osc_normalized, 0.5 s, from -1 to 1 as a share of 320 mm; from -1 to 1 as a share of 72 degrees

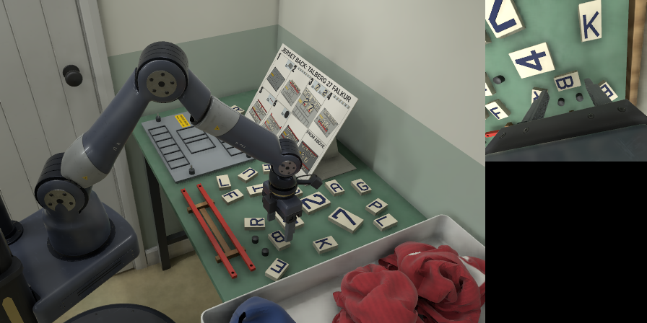R 406 -359 57, 0 1 -100, -37 -93 -1, 72. Base. Camera -312 -826 925, 61 50 -61, 63 -77 0

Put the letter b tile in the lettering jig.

[-0.004, -0.007, -0.099, -0.004, -0.003, 0.007, -0.20, 0.000, 0.000, 0.000]
